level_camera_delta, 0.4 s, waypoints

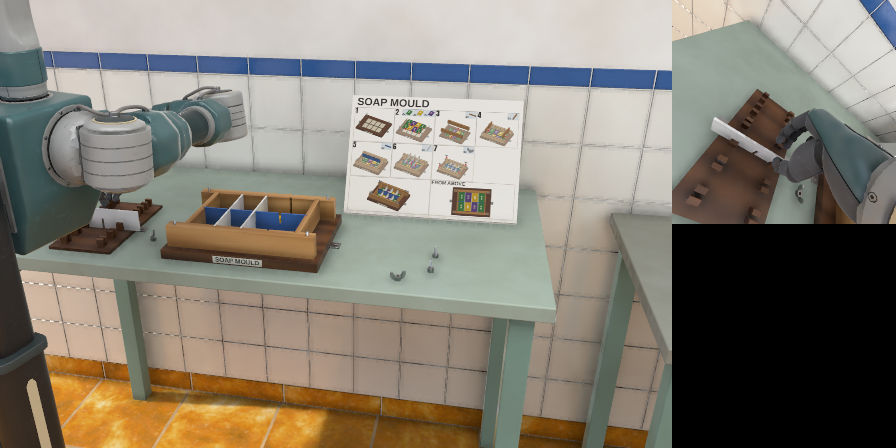R -534 583 1429, 0 100 -1, 21 1 98, 20, tips 15 29 124, 24 64 125, 7 64 125, -10 40 66, -21 39 60. Base. Camera 669, 0 42 91, 100 1 0

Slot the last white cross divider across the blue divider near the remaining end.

R502533500500500500501t500500500i500499500m500500500r500500499l500500500 B500500500
